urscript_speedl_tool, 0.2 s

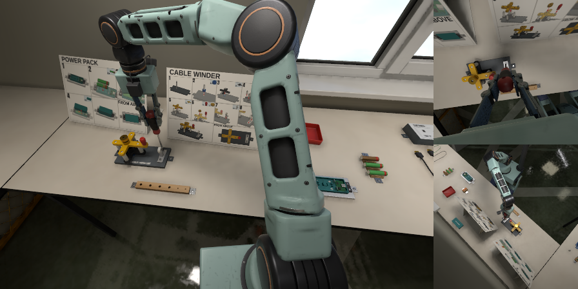R -224 431 482, 0 100 0, 100 0 -2, 30. Base. Camera 1427, 0 76 65, 100 0 0

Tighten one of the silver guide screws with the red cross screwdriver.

speedl(in_tool([0.000, 0.002, 0.000, 0.00, -0.01, -2.25]), a=5)
rq_move(252)
set_base([0.000, 0.000, 0.00])
